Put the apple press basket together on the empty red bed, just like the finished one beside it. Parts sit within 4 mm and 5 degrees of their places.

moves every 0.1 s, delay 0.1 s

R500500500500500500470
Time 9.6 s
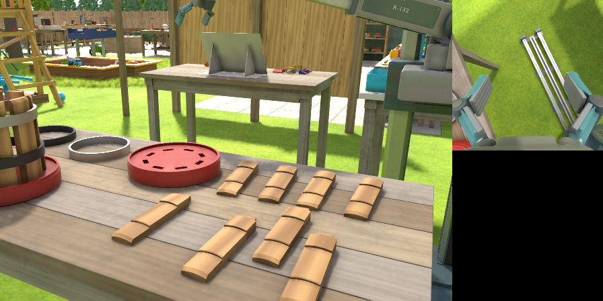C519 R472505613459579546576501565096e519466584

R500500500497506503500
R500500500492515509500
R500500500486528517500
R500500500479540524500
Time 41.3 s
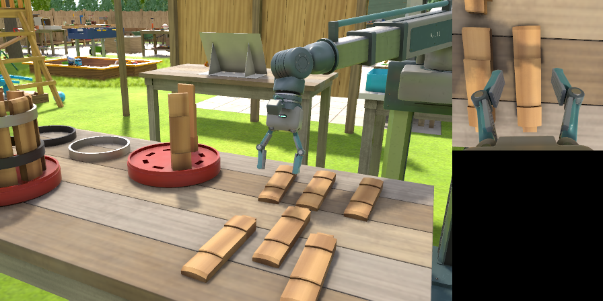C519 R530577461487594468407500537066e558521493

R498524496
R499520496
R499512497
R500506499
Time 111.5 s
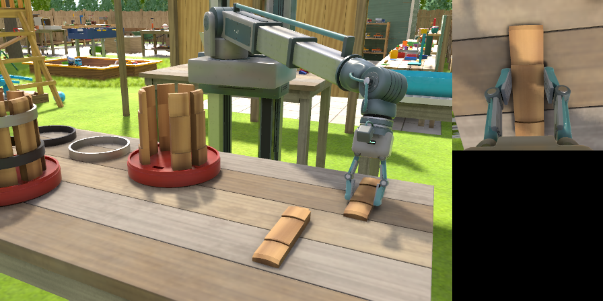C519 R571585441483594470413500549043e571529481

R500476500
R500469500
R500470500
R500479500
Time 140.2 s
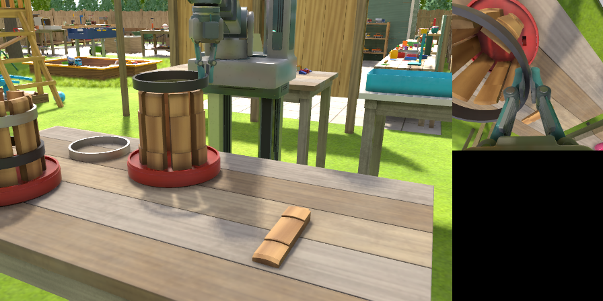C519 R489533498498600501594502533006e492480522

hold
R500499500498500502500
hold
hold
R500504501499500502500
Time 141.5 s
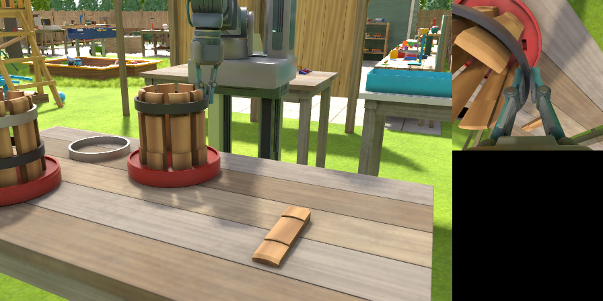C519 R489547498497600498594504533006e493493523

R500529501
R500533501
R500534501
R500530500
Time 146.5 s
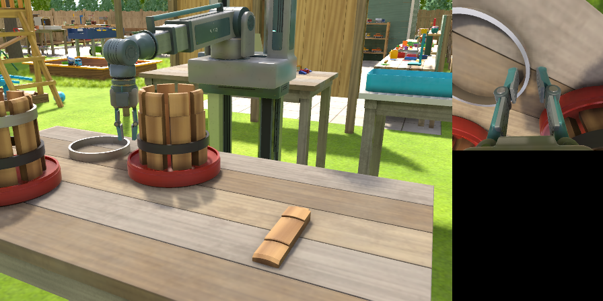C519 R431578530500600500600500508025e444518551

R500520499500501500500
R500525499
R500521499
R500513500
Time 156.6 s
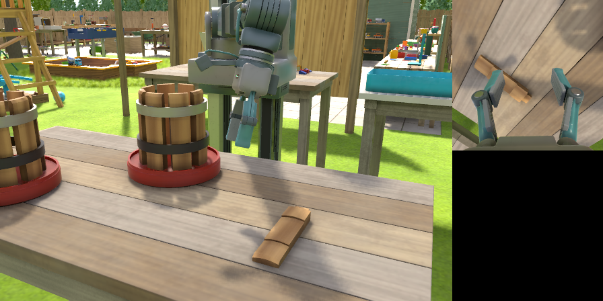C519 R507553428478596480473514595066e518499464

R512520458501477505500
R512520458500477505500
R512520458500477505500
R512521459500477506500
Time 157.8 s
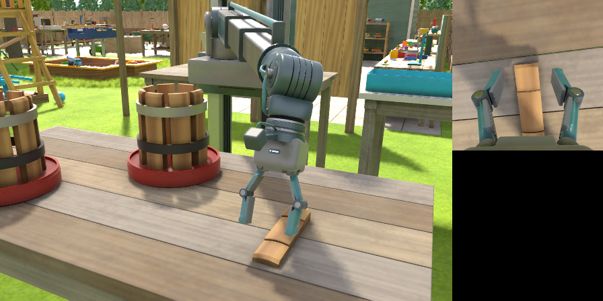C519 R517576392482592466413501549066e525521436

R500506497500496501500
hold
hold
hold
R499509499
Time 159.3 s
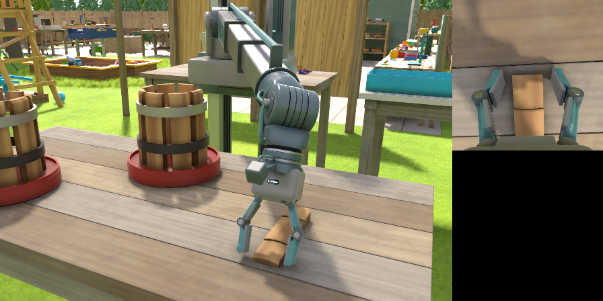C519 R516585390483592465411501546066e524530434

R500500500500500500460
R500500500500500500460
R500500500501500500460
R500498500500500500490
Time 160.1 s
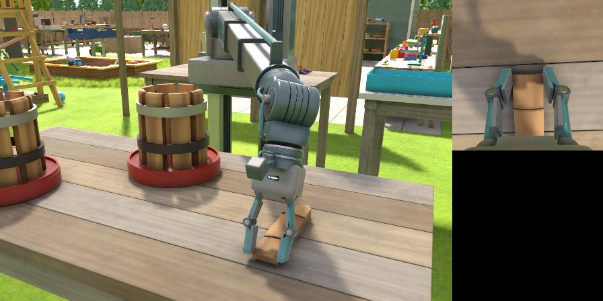C519 R516581390482592465411500546043e524525434

R500479500
R500489500
hold
hold
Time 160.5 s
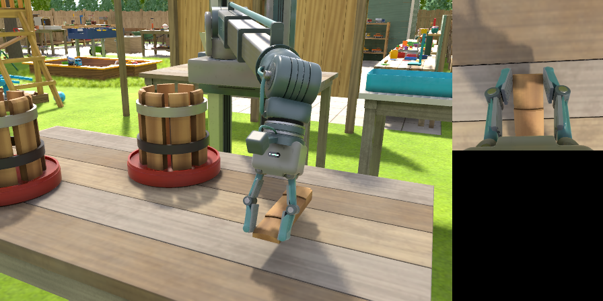C519 R516574390482592465411500546043e524520434

hold
R498487505497502504500
R496473511494504508500
R493458524490506513500
R491452535488508515500
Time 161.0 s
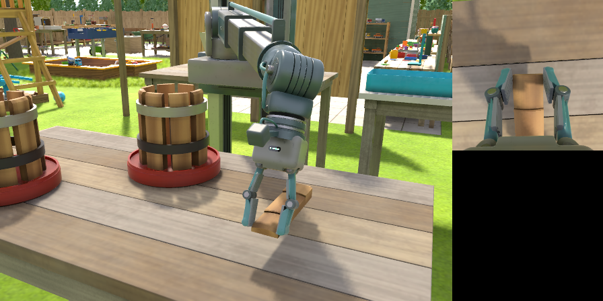C519 R515569392476589462412497548043e527515440

R488451545487508516500
R486452550487508516500
R486454552487508516500
R486455553488508516500
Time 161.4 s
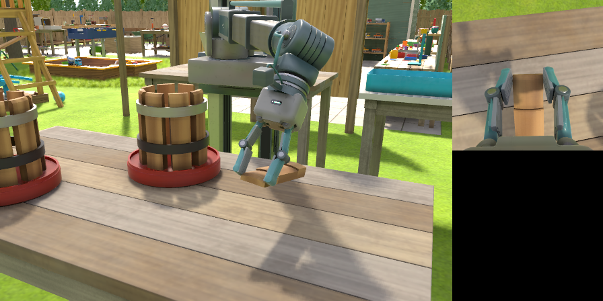C519 R511552407457577452418490557043e533507462

R485455553488508516500
R485456554488507516500
R485456555487507515500
R485457555487507515500
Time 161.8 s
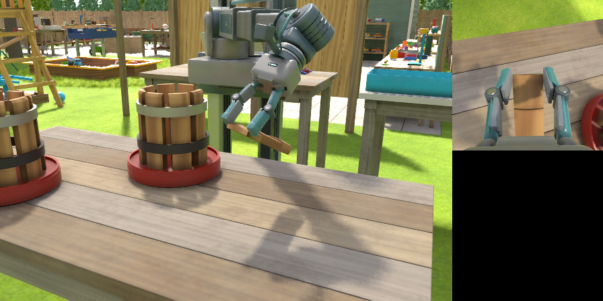C519 R506537425440559447426484566043e536503483

R485456555487508515500
R485456555488508515500
R485457555487508515500
R485457556487507515500
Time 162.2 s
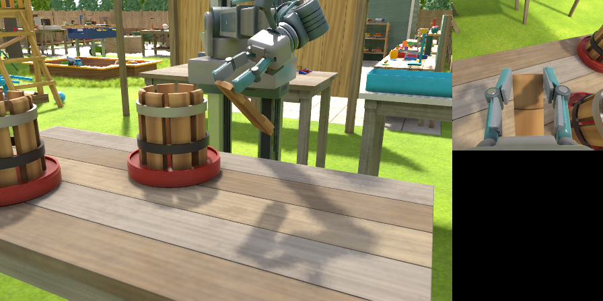C519 R501522444426539445435483574043e538500502

R486458556487507516500
R486457556487507516500
R485457556487508516500
R484458556486508516500
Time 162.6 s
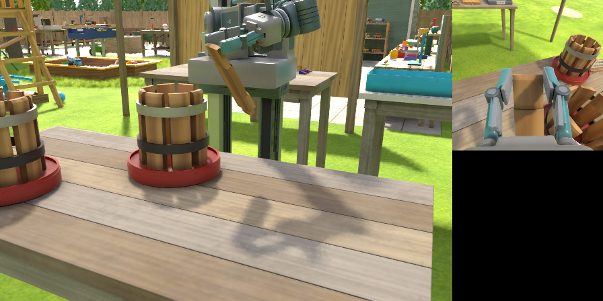C519 R496507464417516447445484582043e537499520

R484459556485508516500
R483460555485507517500
R483465552485508517500
R484472547484508518500
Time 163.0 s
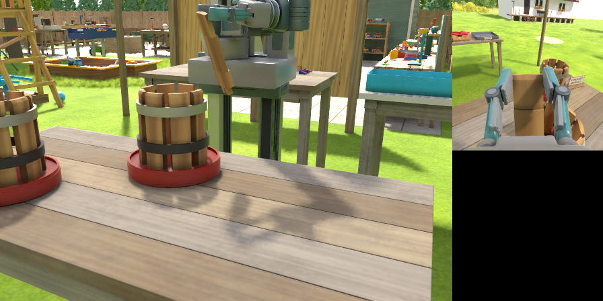C519 R490493483412491454455489589043e534499535

R486485537484508518500
R489499528486507517500
R493519516490505512500
R496535507
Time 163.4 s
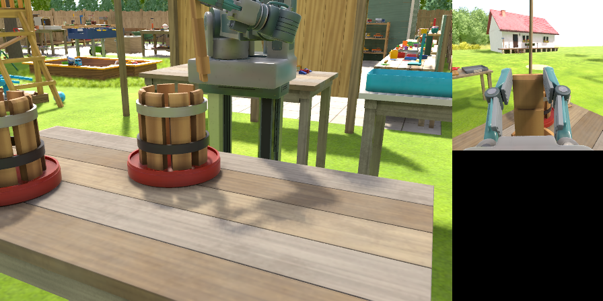C519 R486488496413465466464497593043e529509540

R499547502
R499551500
R499552500
R499551500500500498500
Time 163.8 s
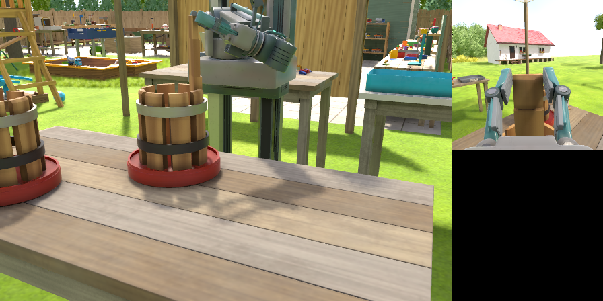C519 R485504497414461468465499594043e529524539

R499548500
R499543500501500497500
R499537500501501496500
R498532499502500496500
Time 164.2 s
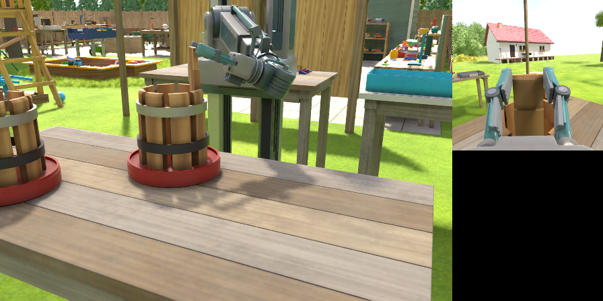C519 R485520497413463468465499594043e529536539

R498527499502500496500
R498524499502500496500
R498520499
R498516499501500497500
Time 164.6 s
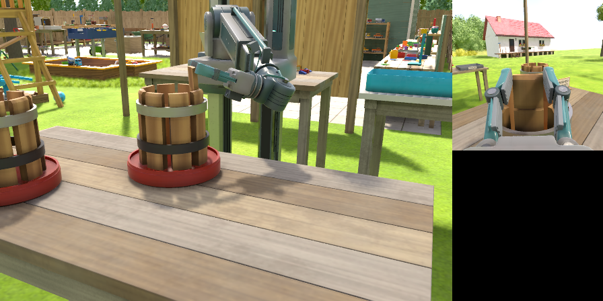C519 R484530496411468467466499594043e530541538

R498511500
R499506500500500499500
hold
hold
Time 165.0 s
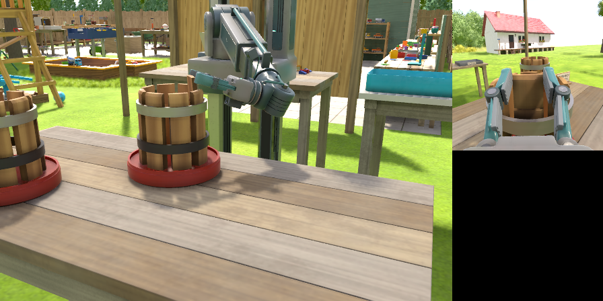C519 R484533496411470467466499594043e529543538

R500499500
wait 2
R501502500
R502504501
R502506501499501500500
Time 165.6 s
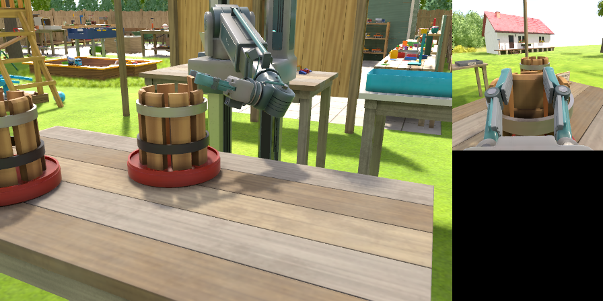C519 R484534496411469467466499594043e530543538

R501507501
hold
hold
hold
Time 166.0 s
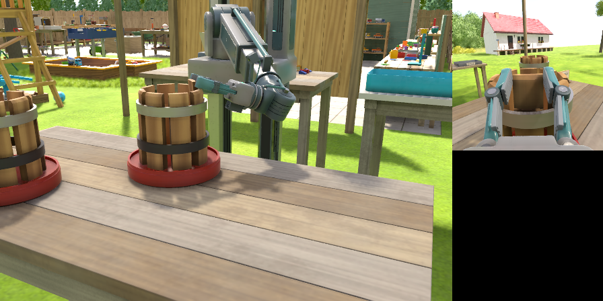C519 R484536497410469468466500594043e530545538

hold
R503500501500500502500
R505501502499500503500
R508501502498500504500
R508502502498500505500
R508501502498500505500
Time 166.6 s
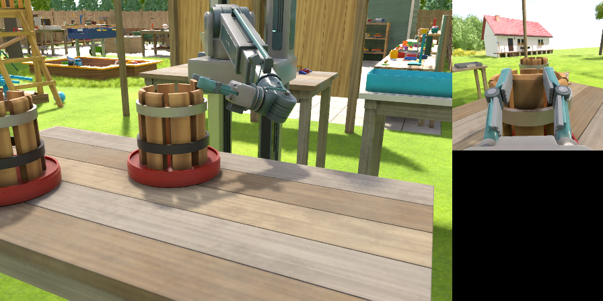C519 R486536497412466468466500594043e531547538

R506501502
R504502502499500502500
R502503501
R501506500
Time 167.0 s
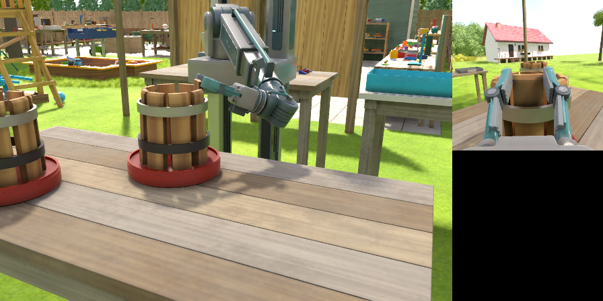C519 R488536498413462469466500594043e532549538

R501507500
R501506500
hold
hold
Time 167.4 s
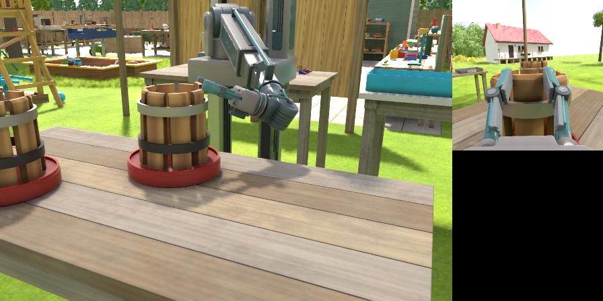C519 R488538498413461469466500594043e532551538

R500501500
hold
R500501500
R499502499501500499500
R497503499501500498500
R497504499
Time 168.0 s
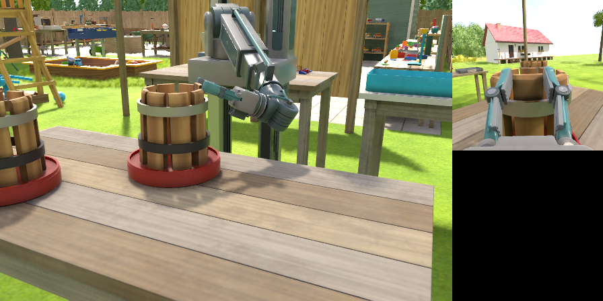C519 R488538498413462469466500594043e532551538

R498505500500500499510
R499504500500500500506
hold
hold
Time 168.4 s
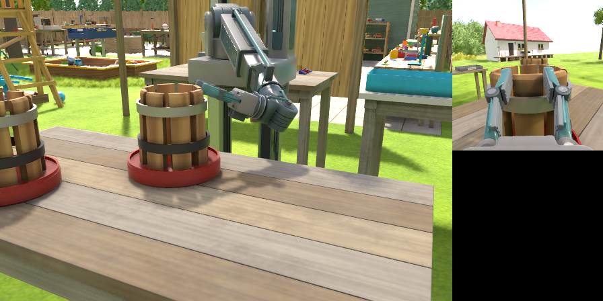C519 R487540497413463469466500594048e532552538

R500500500
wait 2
R511495504
R522488508500500500531
R534479513
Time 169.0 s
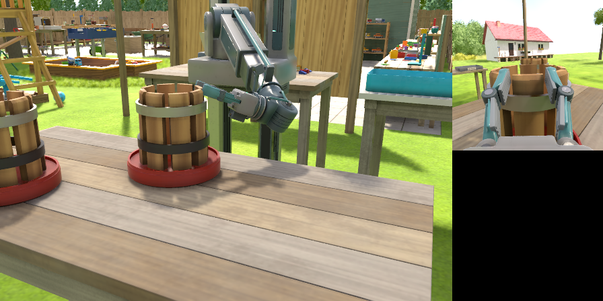C519 R489539498413463469466500594049e534550539

R540473515
R542469515
R542468515
R536472513500500500500
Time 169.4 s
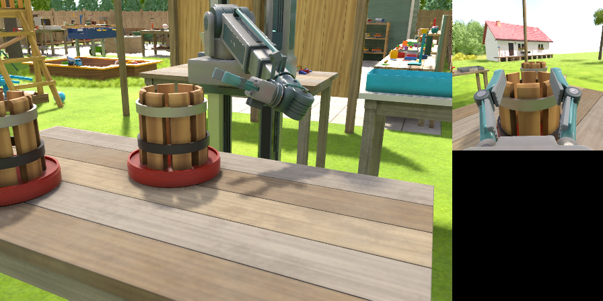C519 R502530503412463469466500594074e545542544

R529478510
R518486506
hold
hold
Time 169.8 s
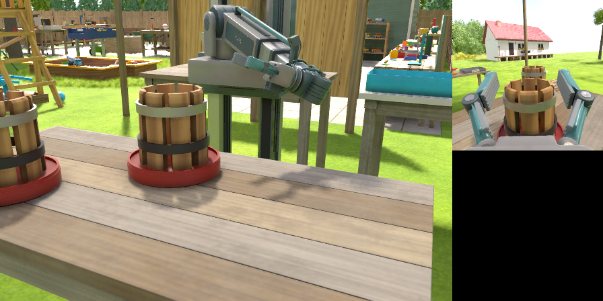C519 R512523506412464468466500594080e552537546

hold
hold
hold
hold
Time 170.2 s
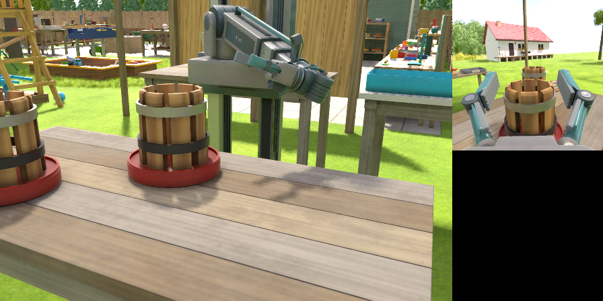C519 R512523506412463468466500594080e552537546

hold
hold
hold
hold
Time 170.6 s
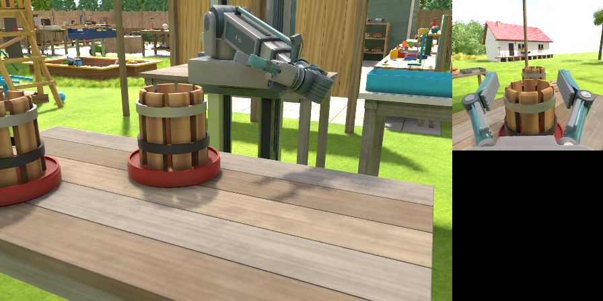C519 R512523506412463468466500594080e552537546

done
